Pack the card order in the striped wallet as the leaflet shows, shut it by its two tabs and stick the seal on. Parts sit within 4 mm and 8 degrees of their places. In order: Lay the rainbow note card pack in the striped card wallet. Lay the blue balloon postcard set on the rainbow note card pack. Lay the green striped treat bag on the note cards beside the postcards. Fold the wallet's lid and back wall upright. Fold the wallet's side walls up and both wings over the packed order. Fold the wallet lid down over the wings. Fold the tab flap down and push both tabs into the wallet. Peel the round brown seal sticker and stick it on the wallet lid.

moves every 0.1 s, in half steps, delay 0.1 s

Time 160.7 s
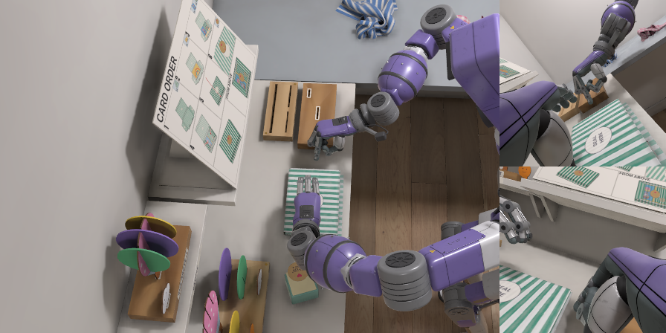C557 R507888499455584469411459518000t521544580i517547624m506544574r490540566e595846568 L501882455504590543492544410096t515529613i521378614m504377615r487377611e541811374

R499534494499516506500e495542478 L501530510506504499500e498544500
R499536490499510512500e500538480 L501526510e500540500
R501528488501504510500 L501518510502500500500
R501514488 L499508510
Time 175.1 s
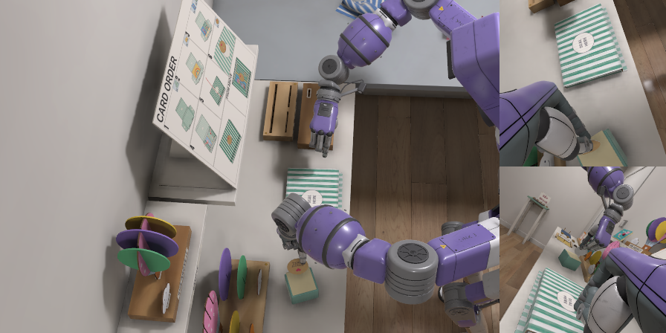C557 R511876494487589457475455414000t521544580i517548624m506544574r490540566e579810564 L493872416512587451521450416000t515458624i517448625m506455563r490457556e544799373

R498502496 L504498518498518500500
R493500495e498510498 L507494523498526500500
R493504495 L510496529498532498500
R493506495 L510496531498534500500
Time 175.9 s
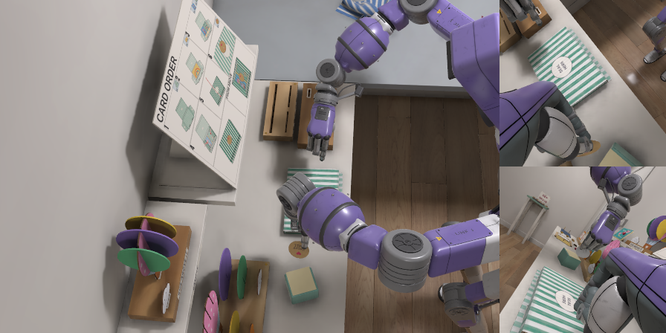C557 R509877492487589457475455414000t521544580i517548624m506544574r490540566e577813563 L495870426492585448487448416000t515458624i517448625m506455563r490457556e541798379

R491504491 L510496531500536500500
R491504493 L510498531500536500500
R493504493500498500500 L508502531500534500500e494498521
R493506493 L508506531500536500500e495496523
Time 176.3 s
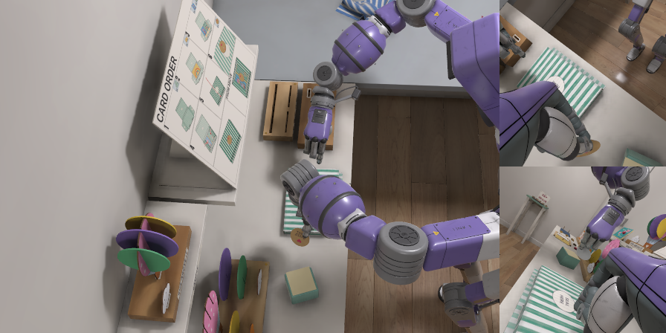C557 R507878490488589457475455414000t521544580i517548624m506544574r490540566e574814561 L497870434476585453462447424000t515458624i517447625m506455563r490457556e539798385

R491506493 L510506531500536500500e494500521
R491504491 L510506529500536500500
R491504491 L510504531500536500500
R491504493 L508504529500536500500
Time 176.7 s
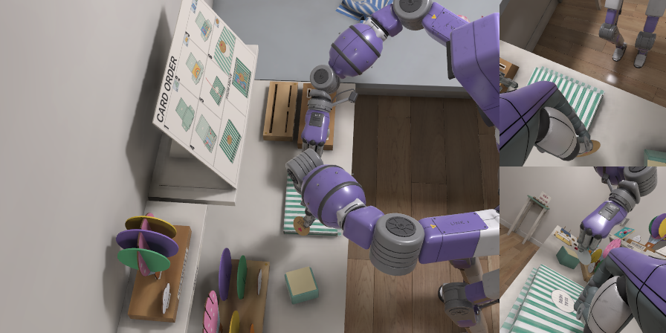C557 R505879488488589457475455414000t521544580i517548624m506544574r490540566e572815559 L498871441464585461443447437000t515458624i517447625m506455563r490457556e538799389

R491504493 L508506529500536500500
R493504491 L508506529500536500500
R493504491 L510510529498536502500
R491504493 L510512529499534506500
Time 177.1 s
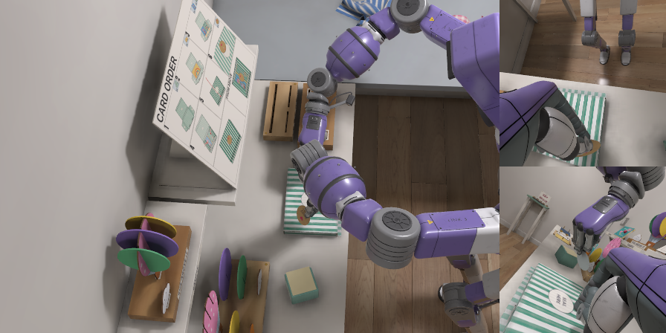C557 R503880486488589457475455414000t521544580i517548624m506544574r490540566e570815558 L500872448455585472428447455000t515458624i517447625m506455563r490457556e537800393

R491504493 L508514529499534508500
R491506493 L508514529497534508500
R491506493 L510514529497534510500
R491504493 L510516529499536510500
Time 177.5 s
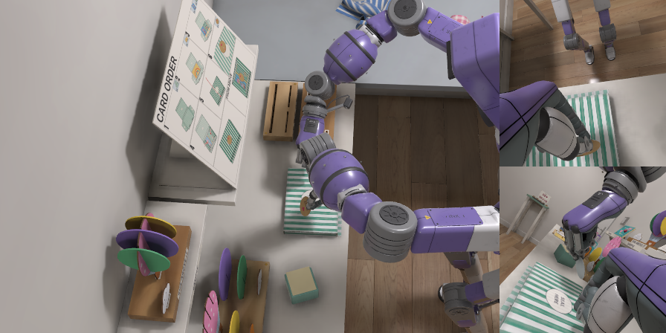C557 R501881485488589457475455414000t521544580i517548624m506544574r490540566e568817556 L501875455444581484423442476000t515458624i517447625m506455563r490457556e536801397

R493504491 L507516527499536508500
R491504491 L507516527497534508500
R491504493 L507514525497532510500
R491504493 L507514521499528508500
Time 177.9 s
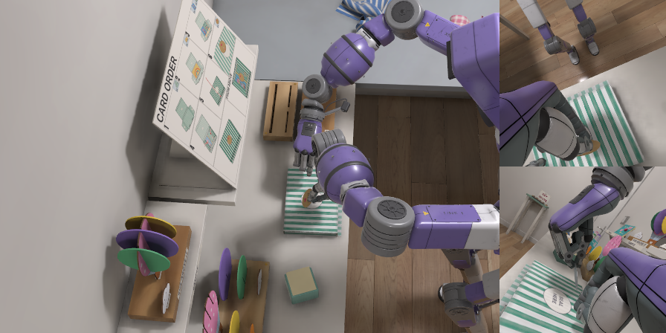C557 R500882483488589457475455414000t521544580i517548624m506544574r490540566e567817555 L502878461437577496423437494000t515458624i517447625m506455563r490457556e536802400

R493504491 L504520516499520504500
R491506491 L503528510500512502500
R491506493 L500530504
R491504493 L502530500500502498500
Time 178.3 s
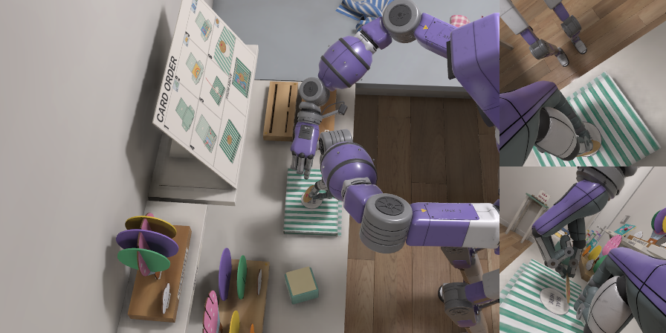C557 R498883481488589457475455414000t521544580i517548624m506544574r490540566e565819552 L503883465434575506426433507000t515458624i517447625m506455563r490457556e535805402

R491504493 L500520500499500494500
R493504493 L500510500498500486500e499510506
R495504493 L502510500497500478500e498512514
R496502497 L502510500499500476500
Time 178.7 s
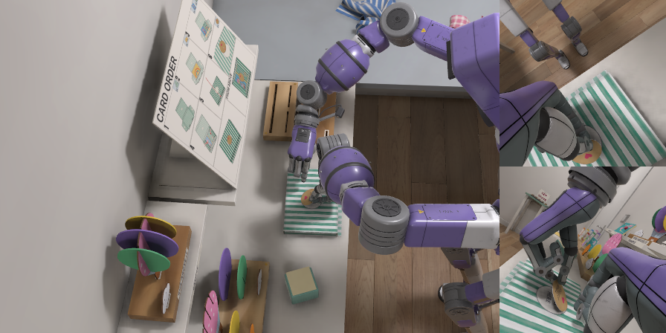C557 R496884480488589457475455414000t521544580i517548624m506544574r490540566e564819551 L504887465438578506422438508000t515458624i517447625m506455563r490457556e535807403

R496502499 L502508500500500480500
R496500499 L502504500499500488500
L500502500499500494500
hold
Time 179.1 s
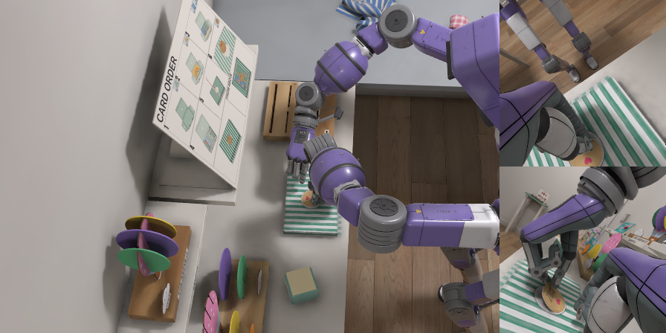C557 R495884479488589457475455414000t521544580i517548624m506544574r490540566e563820550 L505889465450586505414450509000t515458624i517447625m506455563r490457556e534811405

L500500500
R500500500500498500500
hold
hold
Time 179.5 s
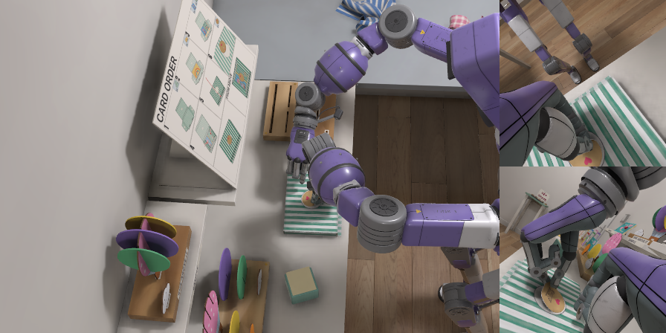C557 R495884479488589457476455414000t521544580i517548624m506544574r490540566e563820550 L505889465450587505414450508000t515458624i517447625m506455563r490457556e534811405

L500500500498496500500
L500500502498492500500
L502500502500490500500
L502500502500492500500
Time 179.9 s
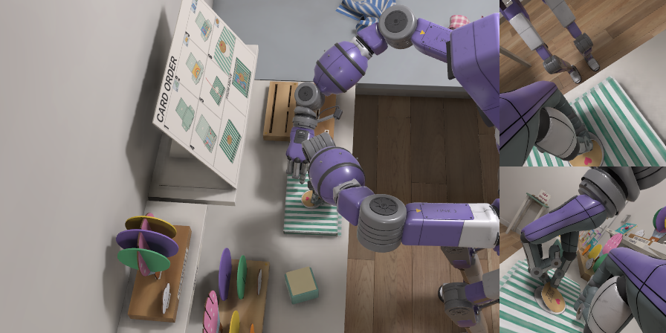C557 R495884479488589456476455414000t521544580i517548624m506544574r490540566e563820550 L504889465450587503414450506000t515458624i517447625m506455563r490457556e534811406

L500500500500494500500
L500500500
hold
hold
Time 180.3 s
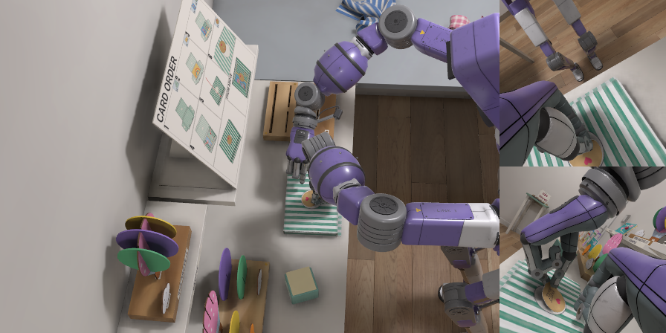C557 R495884479488589456476455414000t521544580i517548624m506544574r490540566e563820550 L505889465450587501413450502000t515458624i517447625m506455563r490457556e534811406

R505506491
R510512481
R514516470
R516518466
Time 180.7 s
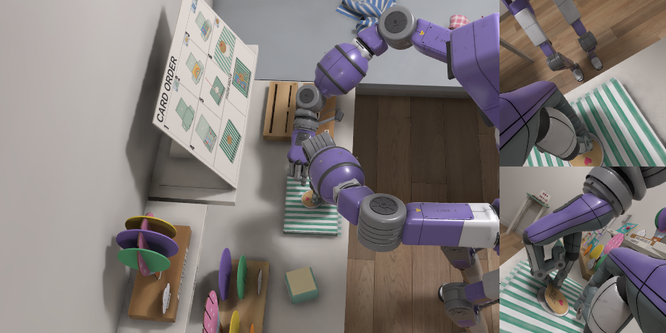C557 R497886476488589457476455414000t521544580i517548624m506544574r490540566e562821549 L505889465450587501413450502000t515458624i517447625m506455563r490457556e534810406

R513520472
R508520483
R505518491
R501516496
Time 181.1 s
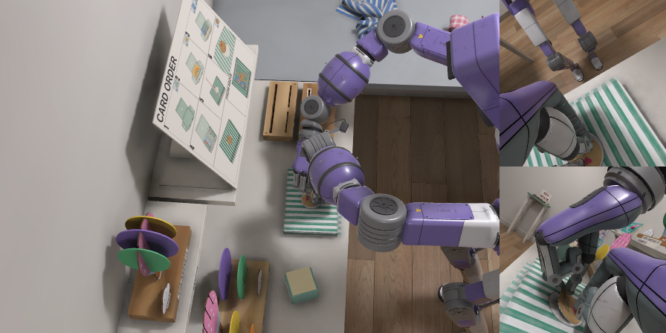C557 R499890471488589457476455414000t521544580i517548624m506544574r490540566e562823548 L505889465450587501413450502000t515458624i517447625m506455563r490457556e534811406

R500514500i499503501
R502516500
R502516500
Ri500501501
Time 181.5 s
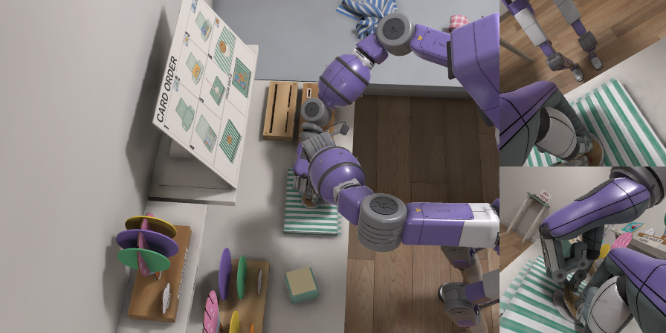C557 R499891471488589456476454414000t521544580i517550625m506544574r490540566e562825548 L505889465450587501413450502000t515458624i517447625m506455563r490457556e534811406

hold
R502514498i500498500
Ri501495498 Lt502492497i501506498
Lt500497499i500502499
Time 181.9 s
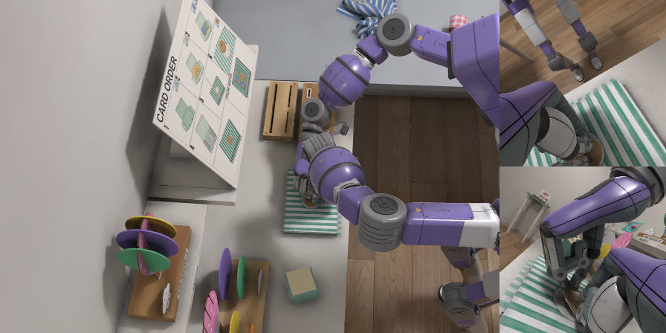C557 R499892471488589456476454414000t521544580i517550625m506544574r490540566e562825548 L505889465450587501413450502000t515458624i517447625m506455563r490457556e534811406

Ri501496499 Lt500501500i500499500
Ri501493498 L500498500t500502500i500499500
Ri501492497 L500496500t500502500i500498500
Ri501495498 L498496500t500503500i499497500
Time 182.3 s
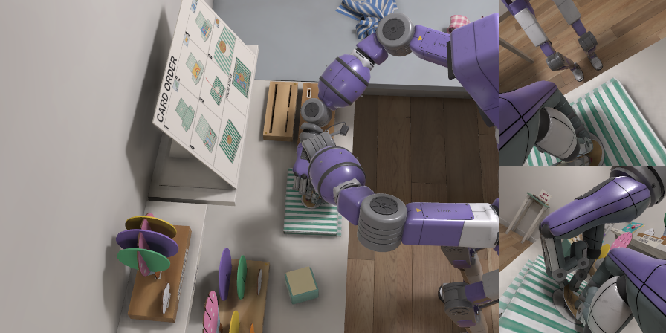C557 R499892471488589456476454414000t521544580i517549625m506544574r490540566e562825548 L505889465450587501413450502000t515460624i516446625m506455563r490457556e534810406

Ri501495498 L500496500t500507500i499494500m500500502r500501501
Ri501494498 L506496499t500507500i499492500m500500504r500501505
L512496499t500506500i499491500m500501504
L516496498i499492500m500503505r500501505
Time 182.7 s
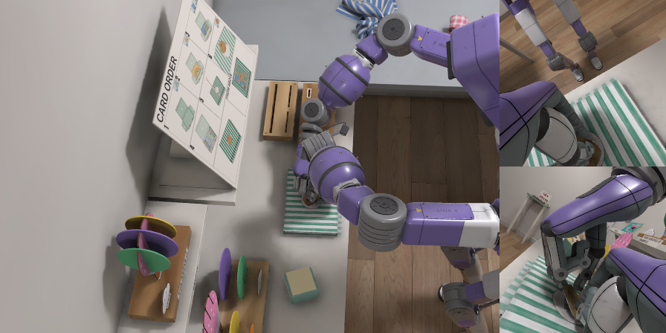C557 R499891471488589456476454414000t521544580i517549625m506544574r490540566e562825548 L505888465450586501414450502002t515465624i516441625m506455565r490458558e534810406

L516496498i499494500m500502505r500501505
L516498498m500500503
L514498498i500501500m500500502r500501503
Li500504500m500500502
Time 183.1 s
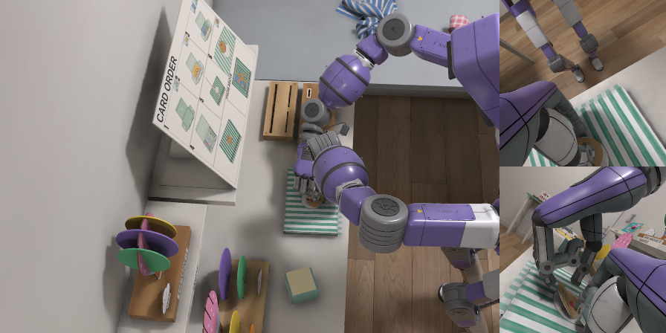C557 R499891471488589456476454414000t521544580i517548625m506544574r490540566e562825548 L508887465450586501414450502008t515468624i515433625m507457571r490459564e535809404

Li500505500
Lm500500502
L500502500i500502500m500499502
hold
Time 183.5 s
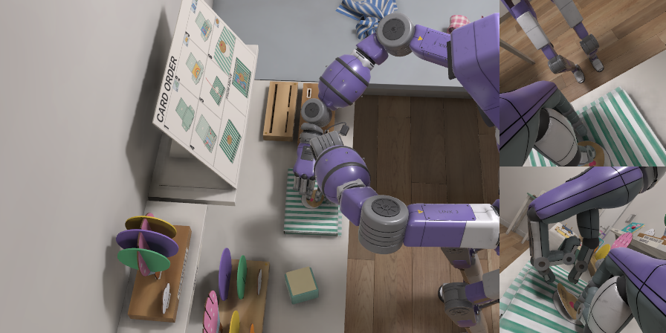C557 R499891471488589456476454414000t521544580i517548625m506544574r490540566e562825548 L509887464450587501413450502006t515468624i515437625m507458573r490460566e535809404

hold
hold
hold
hold
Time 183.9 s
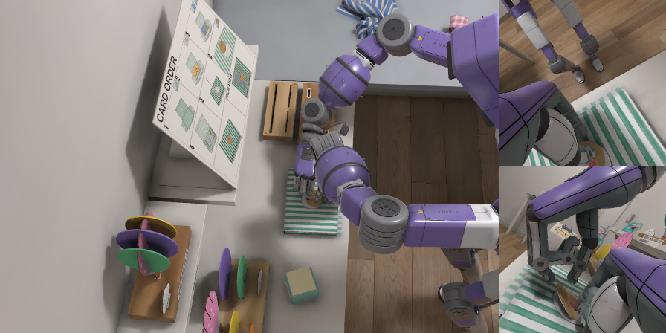C557 R499891471488589456476454414000t521544580i517548625m506544574r490540566e562825548 L509887464450587501413450502006t515468624i515438625m507457574r490460566e535809404

hold
hold
hold
hold
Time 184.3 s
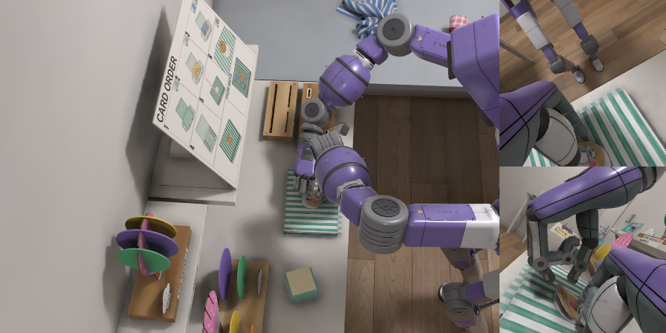C557 R499891471488589456476454414000t521544580i517548624m506544574r490540566e562825548 L509887464450587501413450502006t515468624i515438625m507457574r490460566e535809404

hold
hold
hold
hold
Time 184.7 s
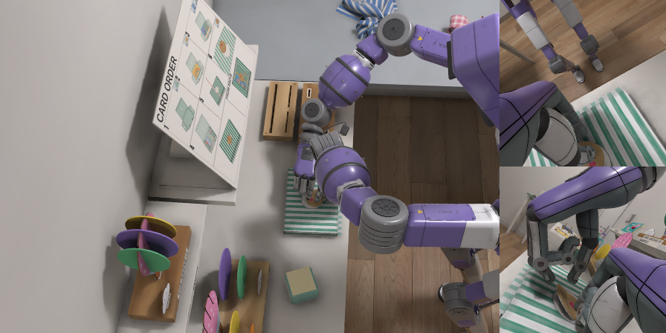C557 R499891471488589456476454414000t521544580i517548624m506544574r490540566e562825548 L509887464450587501413450502006t515468624i515438625m507457574r490460566e535809404

hold
hold
hold
hold
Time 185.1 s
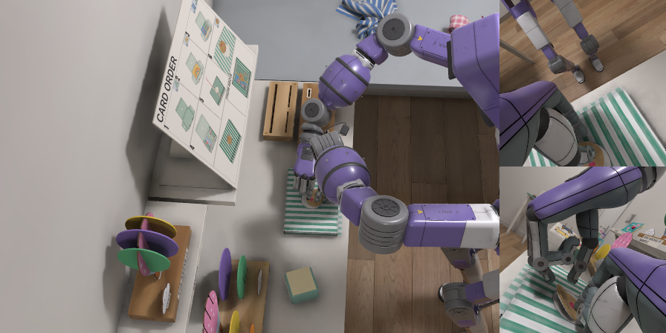C557 R499891471488589456476454414000t521544580i517548624m506544574r490540566e562825548 L509887464450587501413450502006t515468624i515438625m507457574r490460566e535809404

hold
hold
hold
hold
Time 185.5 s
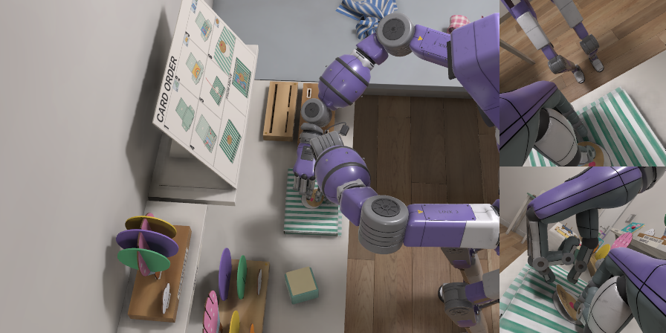C557 R499891471488589456476454414000t521544580i517548624m506544574r490540566e562825548 L509887464450587501413450502006t515468624i515438625m507457574r490460566e535809404

hold
hold
Ri501496499
hold
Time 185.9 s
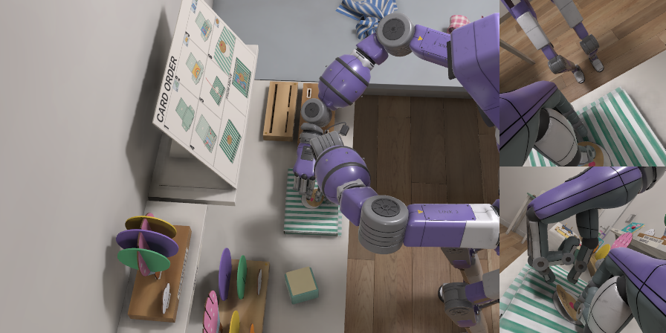C557 R499891471488589456476454414000t521544580i517548624m506544574r490540566e562825548 L509887464450587501413450502006t515468624i515438625m507457574r490460566e535809404

hold
Ri500497499
hold
hold
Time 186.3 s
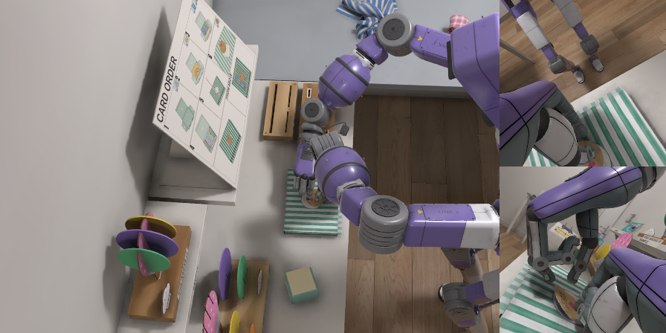C557 R499891471488589456476454414000t521544580i518547624m506544574r490540566e562825548 L509887464450587501413450502006t515468624i515438625m507457574r490460566e535809404

L500502504500496500500
L501502508500490500500
L503504510500484500500
L501504510500482500500
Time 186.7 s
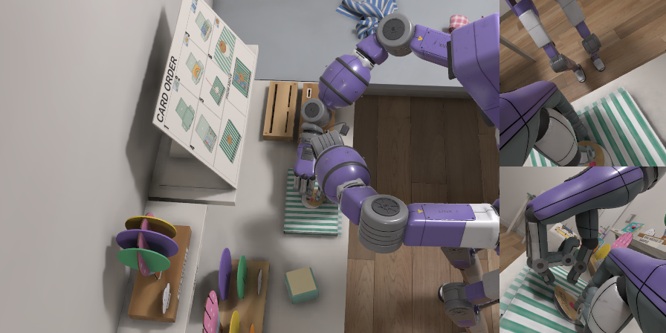C557 R499891471488589456476454414000t521544580i517548624m506544574r490540566e562825548 L510887465450586499414450498006t515468624i515438625m507457574r490460566e534809405

L499504508500486500500
L495504505
L490504501500498500500
L490504499
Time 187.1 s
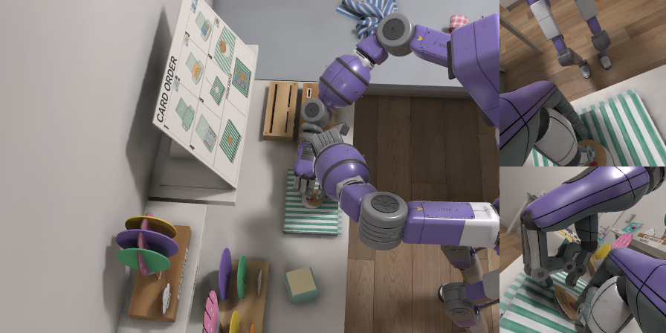C557 R499891471488589456476454414000t521544580i517548625m506544574r490540566e562825548 L510888466450586494414450491006t515468624i515438625m507457574r490460566e534810407

L492502499
hold
L496500500
hold
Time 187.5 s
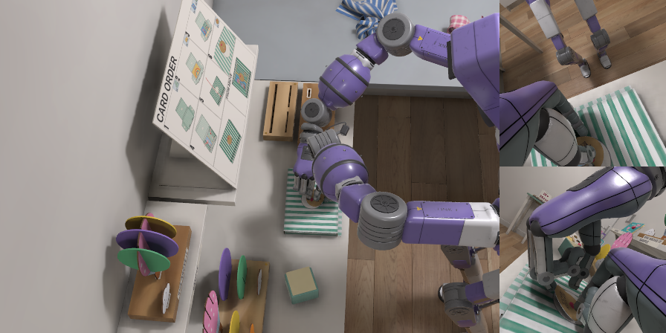C557 R499891471488589456476454414000t521544580i517548625m506544574r490540566e562825548 L508888466450586494414450491006t515468624i515438625m507457574r490460566e534810407

hold
hold
hold
hold
L498502500
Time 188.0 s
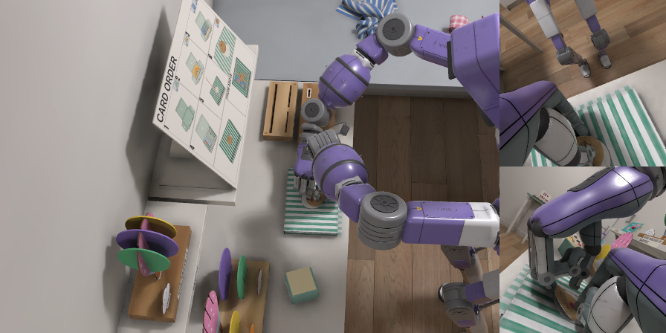C557 R499891471488589456476454414000t521544580i517548625m506544574r490540566e562825548 L508888466450586494414450491006t515468624i515438625m507457574r490460566e534810407

hold
hold
hold
L496502500t500496500i500504500
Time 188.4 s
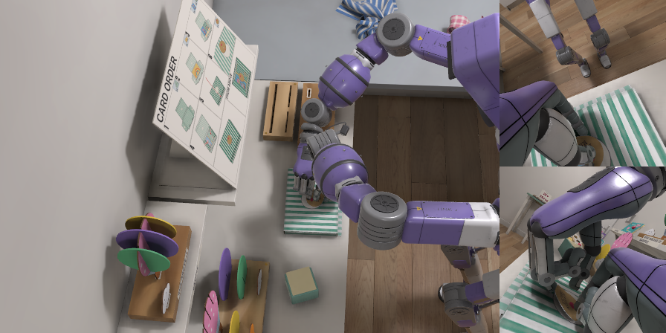C557 R499891471488589456476454414000t521544580i517548625m506544574r490540566e562825548 L508889466450586494414450491006t515468624i515438625m507457574r490460566e534810407

hold
L496502499i500504500
Ri500497498 L496502499t500497500i501504500
Lt500497500i501504500
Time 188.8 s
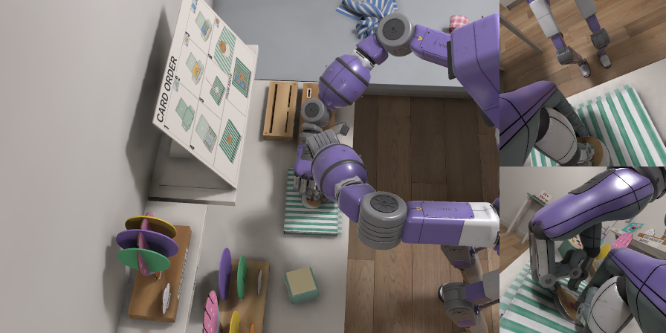C557 R499891471488589456476454414000t521544580i517548625m506544574r490540566e562825548 L508889466450586494414450491001t515465624i516442625m507457574r490460566e534810407

Ri500498499 L498502500t500497500i501505500
Ri500499499 Lt500496500i500505500
Li500504500
Ri500501500 Lt500496500
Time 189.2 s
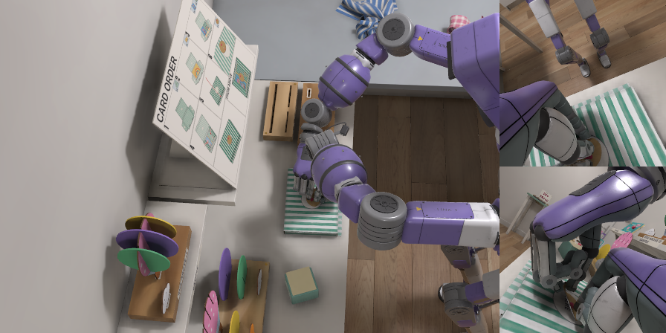C557 R499892470488589456476454414000t521544580i517547624m506544574r490540566e562825548 L507889466450586494414450491000t515461624i517446626m507457574r490460566e534810407

Lt500498499i501504499
Lt500494498i501508497m500500498r500500499
Ri500502500 Lt501490496i502512495m500500497r500500497
R500512502i499503500 Lt501489496m500500497
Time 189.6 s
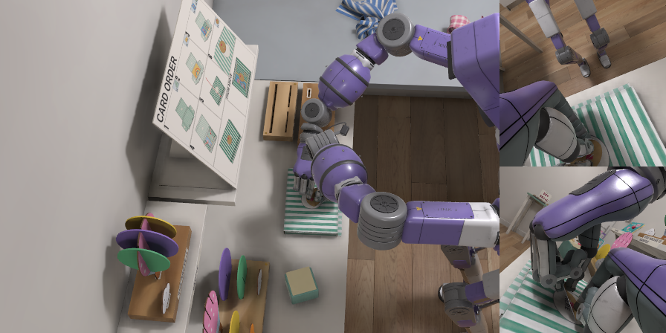C557 R499892471488589456476454414000t521544580i517547624m506544574r490540566e562825548 L507889466450586494414450491000t515461624i517448626m507457574r490460566e534810407

R500506502 Lt501489496i502511496m500500497r500500497
R500496502i499504501 Lm500500497r500500497
R498486502i499504501 Lm500500497
R497478506 Li502511496m500500497r500499497
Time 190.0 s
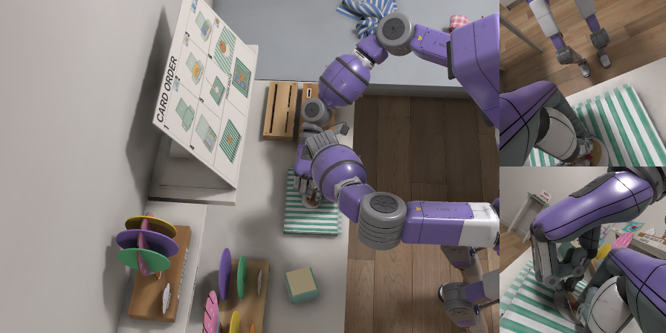C557 R499891471488589456476455414000t521544580i517548624m506544574r490540566e562824548 L507889466450586494414450491000t515459624i517449625m507457570r490460562e534810407

R491474523i500502501 Lm500500497r500499497
R483474538 Lm500500497
R485482538i500499500 Lm500500497r500499498
R487488528i500499500
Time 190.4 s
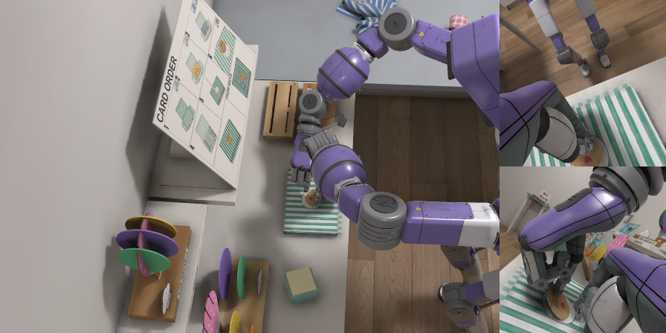C557 R497886475488589457476455414000t521544580i517549625m506544574r490540566e563821549 L507889466450586494414450491000t515460624i517449625m507456566r490459558e534810407

R494494515 L498500498500504500500
L496500499500508500500m500499499r500499499
R500500500 L494500497500512500500
L494500497500516500500
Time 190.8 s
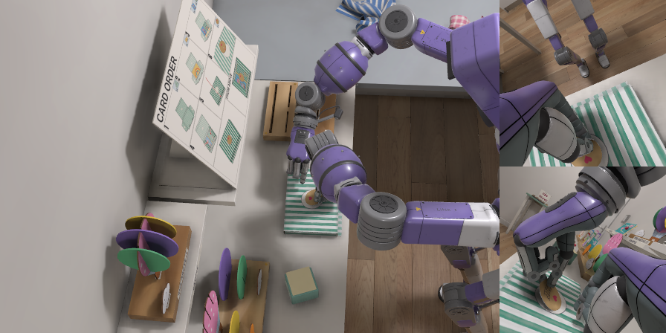C557 R496884479488589456476455414000t521544580i517548625m506544574r490540566e563820550 L507889466450586496414450494000t515460624i517449625m507456564r490458557e534811407

L493500495500518500500
L493500495500518500500
L494500497500516500500
L496502499500510500500
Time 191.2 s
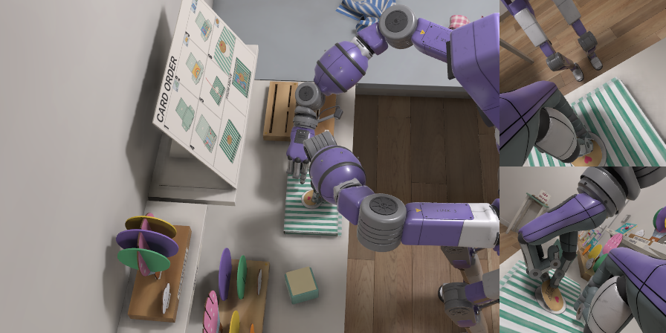C557 R496884479488589456476455414000t521544580i517548625m506544574r490540566e563820550 L505889465450586503414450505000t515460624i517449625m507456563r490457556e534811406

L498502498
L500500498500502500500
Lt502490497m500499499
hold
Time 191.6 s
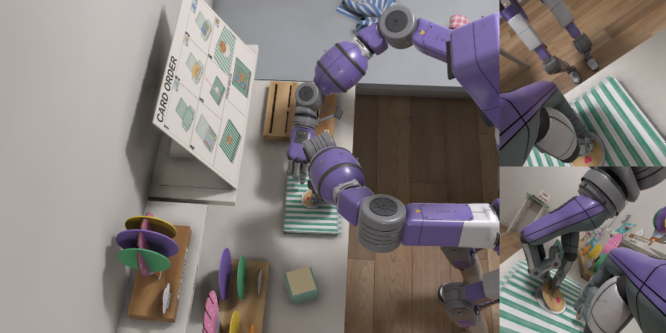C557 R496884479488589456476455414000t521544580i517548625m506544574r490540566e563820550 L505889465450587505414450508000t515460624i517449625m507456563r490457556e534811406

hold
hold
L498502500500496500500
L498502502500494500500
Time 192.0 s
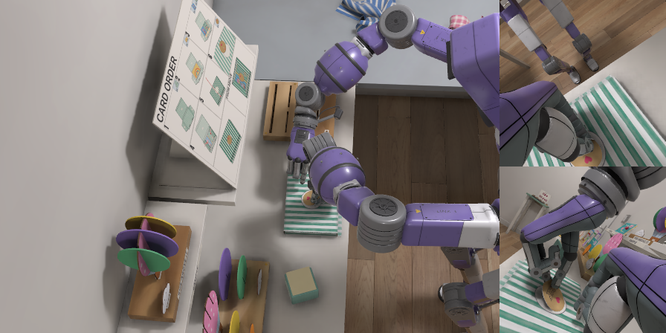C557 R496884479488589456476455414000t521544580i517548625m506544574r490540566e563820550 L505889465450586505414450508000t515460624i517449625m507455562r490457556e534811406

L498502502500494500500
L500502502500494500500
L500502502
hold
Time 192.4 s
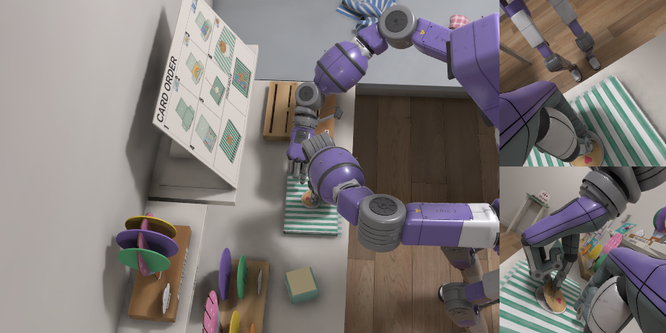C557 R496884479488589456476455414000t521544580i517548625m506544574r490540566e563820550 L504889465450586502414450505000t515460624i517449625m507455562r490457556e534811406

hold
hold
hold
hold
